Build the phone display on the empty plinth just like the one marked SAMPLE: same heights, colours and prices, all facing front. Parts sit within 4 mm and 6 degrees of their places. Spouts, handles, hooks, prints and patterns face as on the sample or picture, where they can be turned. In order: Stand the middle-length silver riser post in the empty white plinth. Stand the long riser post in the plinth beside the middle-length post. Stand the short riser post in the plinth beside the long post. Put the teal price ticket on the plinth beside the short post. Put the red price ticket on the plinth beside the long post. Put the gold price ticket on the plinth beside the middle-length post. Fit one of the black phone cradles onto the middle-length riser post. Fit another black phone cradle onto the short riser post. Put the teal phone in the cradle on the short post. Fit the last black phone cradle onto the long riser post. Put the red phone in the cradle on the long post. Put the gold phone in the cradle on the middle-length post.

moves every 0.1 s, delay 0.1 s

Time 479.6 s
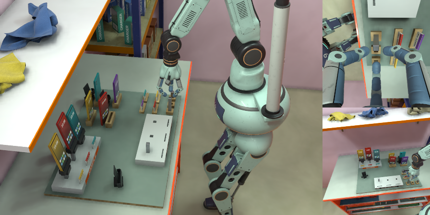C539 R507773618500600500421500562031t500477646i520511647m480512647e559641629

R500513500500501500500
R500514500
R500513500
R501511500
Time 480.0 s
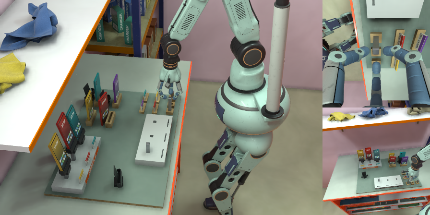C539 R507778618500600500422500562031t500477646i520511647m480512647e553643628

R501509500
R500505500
hold
hold
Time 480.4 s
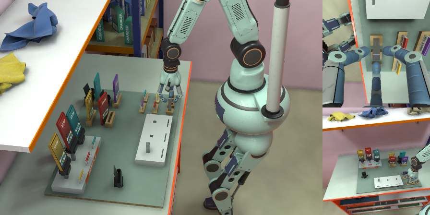C539 R507781618500600500422500562031t500477646i520511647m480512647e551644628

hold
Rt500510500i491495500m507496500
hold
hold
hold
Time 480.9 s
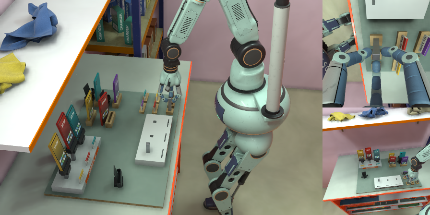C539 R507781618500600500422500562016t500485647i514508647m485509647e551644628

Rt500503500i496497499
Rt500504499i495496498
Rt500505499i494495497
Rt500506498i494494496
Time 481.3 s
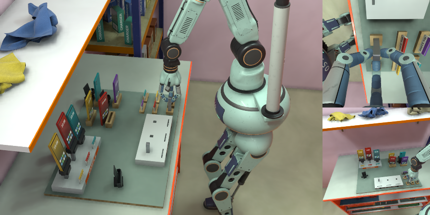C539 R507781618499600500422500562013t500486647i512508647m487508647e551644628

Rt500506497i494492495
Rt500505496i494491494
hold
hold
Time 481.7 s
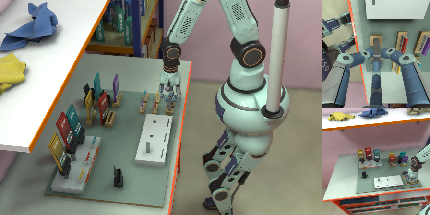C539 R507781618500600500422500562013t500486646i512508646m487508647e551644628

R500491500
R500482499
R498481497500499500500
R496484493
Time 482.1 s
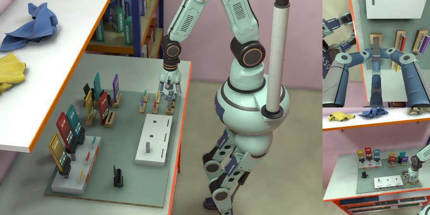C539 R507776618499600500422500562013t500486646i512507646m487508647e556642629

R490485481499498499500
R485485469498498498500
R481489458
R479494452499500499500
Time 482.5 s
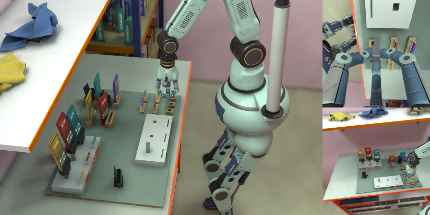C539 R501769605501600498420502560013t500486646i512507646m487508647e555642626

R478499450
R478502450500500499500
R480505450501500500500
R482506454502499501500
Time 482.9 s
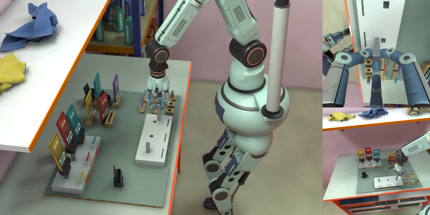C539 R492769584503600499420502560013t500486646i512507646m487508647e546648616

R486506464502498502500
R491505476502497502500
R496503488501498502500
R499501497
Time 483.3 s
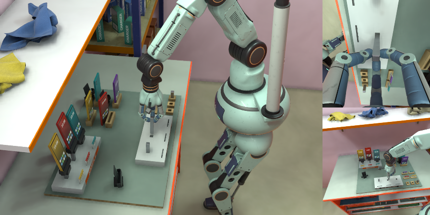C539 R488772572500600503418498558013t500486646i512507646m487508647e542652608

hold
R500500500
hold
R500501500499500499500
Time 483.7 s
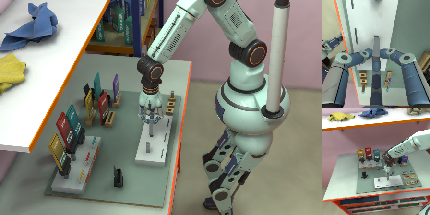C539 R488772572500600503418498558013t500486646i512507646m487508647e542652608

R500502501498500499500
R499503501498500498500
R499503501498500498500
R500503500
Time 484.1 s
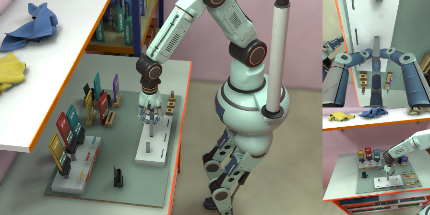C539 R488773573502600500418502558013t500486646i512507646m487508647e540653609

R501503500
R501503500
R500504500
R499504500
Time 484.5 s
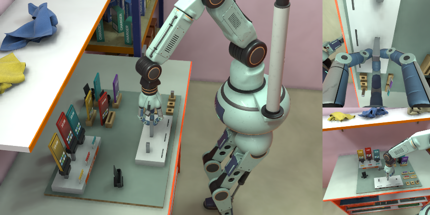C539 R488774572502600500418502558013t500486646i512507646m487508647e540653608

R500504500
hold
Rt500501501i500499502
Rt500501502i501499503
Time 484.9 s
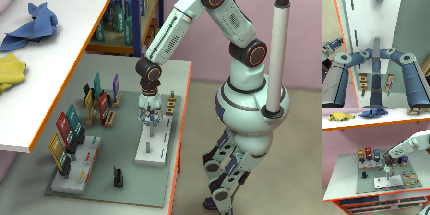C539 R488775572502600499418502558013t500486646i512508646m487508647e539654608

Rt500502502i500498503
hold
Rt500501499i499499499
R500499500t500499498i500500498m499501500
Rt500496498i502502498m497502500
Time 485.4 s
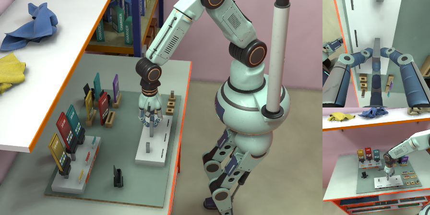C539 R488775572502600500418502558015t500485648i513509649m487508647e539654608

Rt500494499i504502498m495503500
Rt500493500i506503499m495503500
R500499500t500496500i505502500
R500497500i503501500m498501500
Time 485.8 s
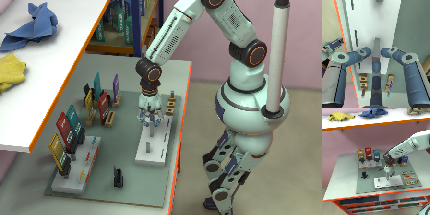C539 R488775572502600500418502558027t500478647i518511647m482511647e540654608

R500494500m499500500
R500489500
R500485500
R500483500
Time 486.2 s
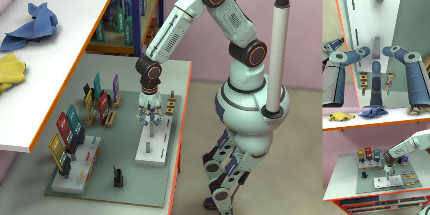C539 R488770572502600499418502558029t500478647i519512647m481511647e542652610

R500485500
R500491500
hold
hold
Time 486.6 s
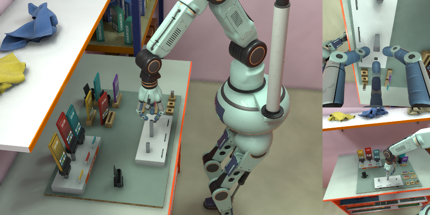C539 R488766572502600500418502558029t500478647i519512647m481511647e544650611

hold
R500500499t500506500i496497500m504497500
R500500498500500501500
R499501498t500506500i496497500m505497500
R499501498500499501500t500506500i495497500m505498500
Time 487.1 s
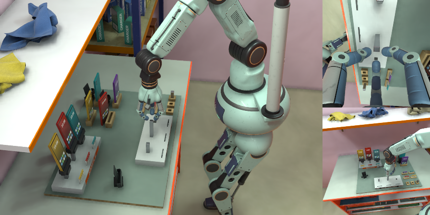C539 R488766572502600500418502558020t500483647i516509647m484509647e544651610

R500501499500499501500t500505500i495497500m505498500
R500500499500500501500t500506500i495497500m505497500
R500500498t500506500i495497500m505497500
R500501498500500501500t500506500i495497500m505497500
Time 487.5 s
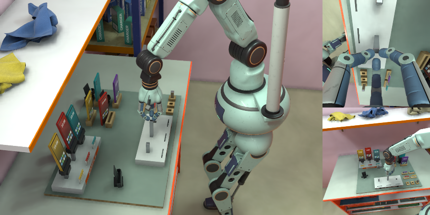C539 R488766571500600500418501557007t500490647i511506647m490506647e544651610

R500503499t500505500i495497500m505497500
R500503500i495497499m505497499
R500504500t500506497i494496496m506496496
R500505500t500506497i494496496m506496496
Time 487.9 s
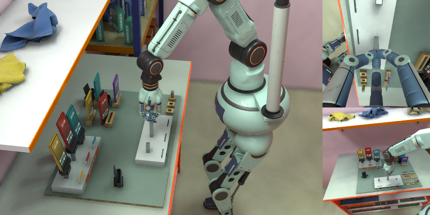C539 R487768571500600500418500557000t500494648i507504648m493504648e543651610

R500507500t500506497i494496496m506496496
R500509500t500508496i491494495m509494495
R500512500
R500515501t500507497
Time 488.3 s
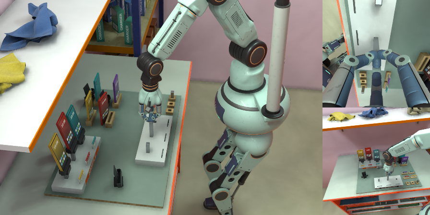C539 R487769571499600499418500557000t500496646i507505647m494505647e543651609

R501518501
R501520501
R500520500
R500519501
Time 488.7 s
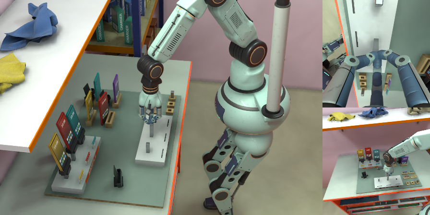C539 R487772571499600499418500557000t500497646i507506647m494506647e541653608

R500516501
R500515501
R500509500t500505498i489491494m510491494
R500501500t500506498i488491493m511490493
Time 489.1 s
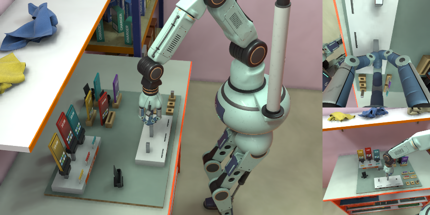C539 R487773571499600499418500557000t500498645i507507648m494507647e541653608

R500493500t500507497i487490492m512489492
R501487500
R501489500t500510494i486491491m514490491
R500496500t500511493i485490490m515490490
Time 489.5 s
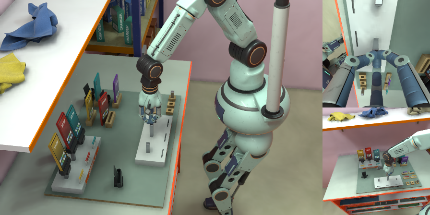C539 R487769571500600500418500557000t500495647i506505647m494505647e543651609

Rt500512493i484490489m516489489
Rt500513493i483489489
R501500502i483489488m516489488
R504501510499501502500t500506495i490493492m509493492
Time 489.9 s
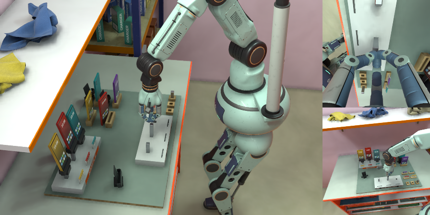C539 R487769571500600500418500557000t500495647i506504647m494505647e543651609

R507503520499502503500t500491498i504502497m496502497
R511504532499501503500t500482500i514508500m486507500
R515505542499501503500t500483501i514509501m486508501
R517505547i511506502
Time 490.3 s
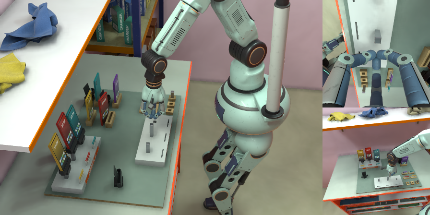C539 R491770581496600498419498559016t500483646i513508646m487508646e548647616

R517506549501500501500
R517506550i501500500m498500500
R517506550501499500500
R517507550
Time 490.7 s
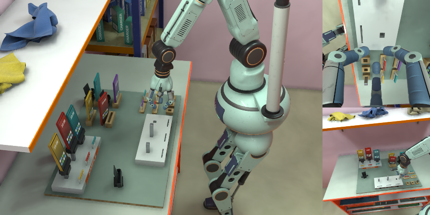C539 R498773603494600498419496559031t500476647i520512647m480512647e554643625

R517507550
R517508550502500499500
R516510549
R514512546501500498500
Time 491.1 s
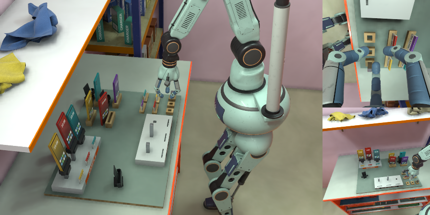C539 R506777627494600499419496558031t500476647i520512647m479511646e557641631

R511513542501501497500
R508512532501501496500
R505510521501501497500
R502506511
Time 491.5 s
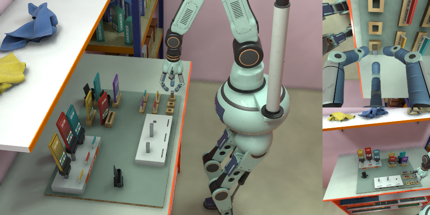C539 R510782641499600499419499559031t500476647i520512647m479511646e552643636

R500502504500500499500
hold
hold
R500506499501501500500
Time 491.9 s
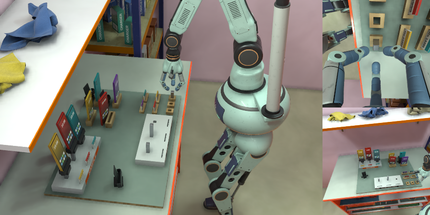C539 R510782642499600499419500559031t500476647i520512647m479511646e552643637

R500513499
R500515499501501500500
R500513500
R500511500
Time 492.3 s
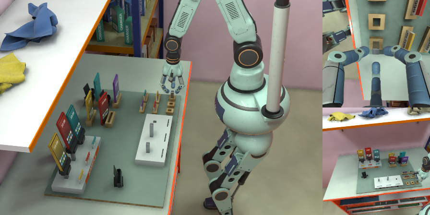C539 R510787642500600500420499560031t500476647i520512647m479511646e546646637

R500509500
R500504500
hold
hold
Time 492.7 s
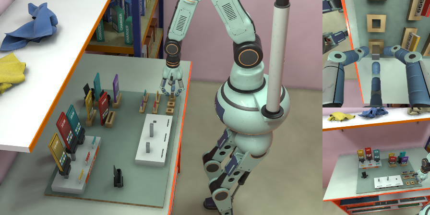C539 R510790642499600500420499560031t500476647i520512647m479511646e543647637

hold
Rt500510500i491495500m507496500
hold
Rt500508500m506497500
hold
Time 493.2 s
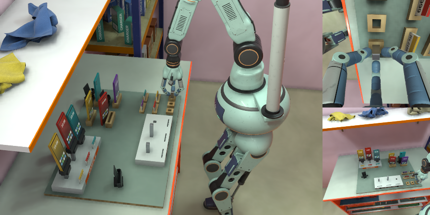C539 R510790642499600500420499560017t500484647i514508647m485508647e544647637

Rt500503500i497497499
Rt500505499i496496498
Rt500506498i495495497
Rt500506497i495493496
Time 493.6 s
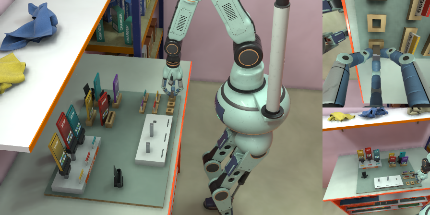C539 R510790642499600500420499560014t500486648i513508647m486508647e544647637

Rt500506496i494492495
Ri494491494
hold
hold
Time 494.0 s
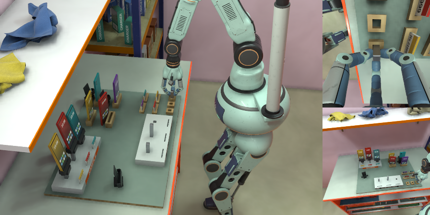C539 R510790642499600500420499560013t500486646i512508646m486508647e544647637

R500491500
R500483499
R498483496
R495487489500500499500
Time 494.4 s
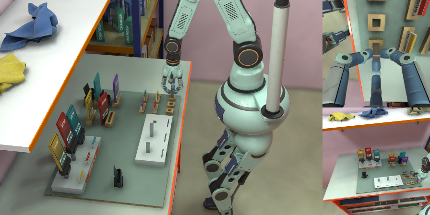C539 R510785641499600500420499560013t500486646i512508646m486508647e549644636

R490491476501500498500
R485493464502500497500
R482493455502500497500
R480493450502501497500
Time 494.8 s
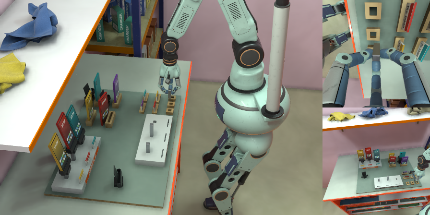C539 R505781630502600503420500560013t500486646i512508646m486508647e548645630

R480493448502501498500
R479494448501500499500
R480497451500500501500
R481501455499500503500
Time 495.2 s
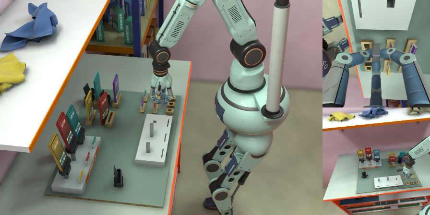C539 R496779605505600506421500561013t500486646i512508646m486508647e543648621

R486505467499499504500
R490508480499498504500
R495506491
hold
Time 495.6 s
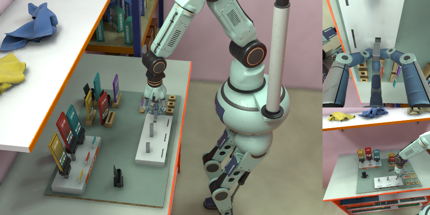C539 R491781595500600505420497560013t500486646i512508646m486508647e540651616

R500500500499500501500
hold
hold
R500501500499500499500
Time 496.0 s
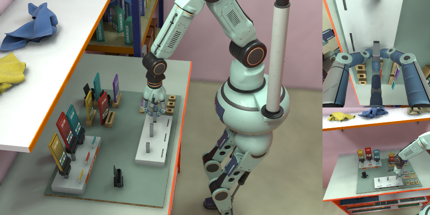C539 R491781595499600504420497560013t500486646i512508646m486508647e540651616

R500502500498500498500
R499502501497500497500
R499503501
R500503501499500499500
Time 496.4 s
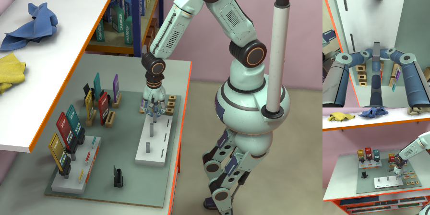C539 R491782595502600501420501560013t500486646i512508646m486508647e539652616

R500503500
R500503500
R500504500
R500504500
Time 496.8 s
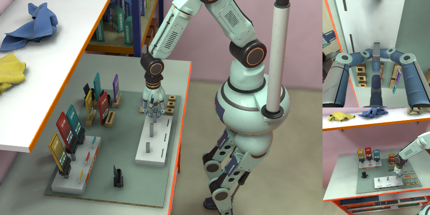C539 R491783595503600501420502560013t500486646i512508646m486508647e538653616

R500504500
hold
Rt500500501i500499502
Ri500498503
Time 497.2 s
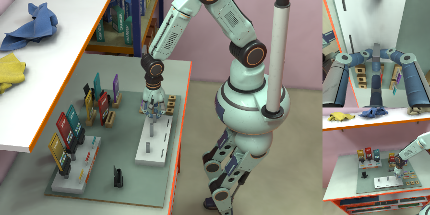C539 R491784595503600501420502560014t500485647i513508647m486508647e538653616

Rt500501501i498497502
Ri499497501
R500500500t500501500i499499499
R500499500t500499499i501501498m499501500
Rt500497499i503502498m497502500
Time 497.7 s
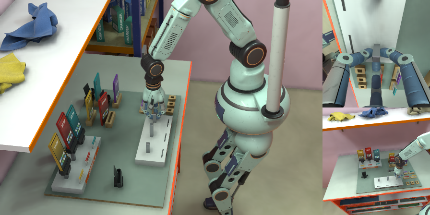C539 R491784595503600501420502560015t500485648i513509648m486508647e537653616

Rt500495499i505503499m495503500
Rt500493499i506503499
Rt500496500i504501500
R500497500t500498500
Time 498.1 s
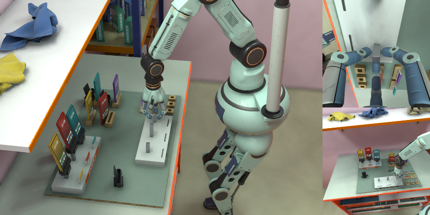C539 R491784595503600501420501560027t500478646i519511647m482511647e537653616

R500494500
R500489500
R500485500
R500483500
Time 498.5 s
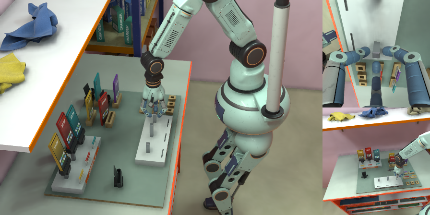C539 R491780595502600501420501560028t500478647i519511647m481511647e540651617

R500485500
R500491500
hold
R500500500
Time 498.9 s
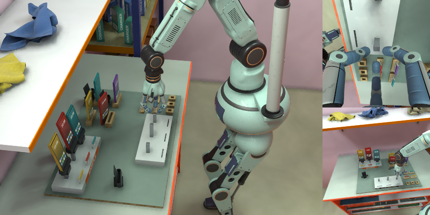C539 R491775595503600501420501560028t500478647i519511647m481511647e543649618

hold
Rt500505500i495497500m504498500
hold
R500501499t500505500i495497500m504497500
R500501498499500501500t500505500i495497500m505497500
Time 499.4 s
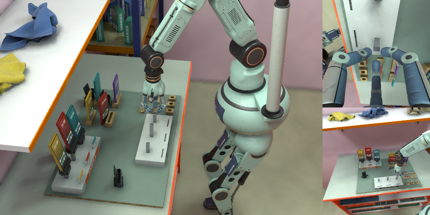C539 R491776595502600501420501560017t500483647i514508647m485508647e543649618

R500501498t500505500i495497500
R500500498500500501500t500505500i494497499m505497500
R500501498500500502500t500505500i494497499m505497500
Rt500505500i495497500m505497500
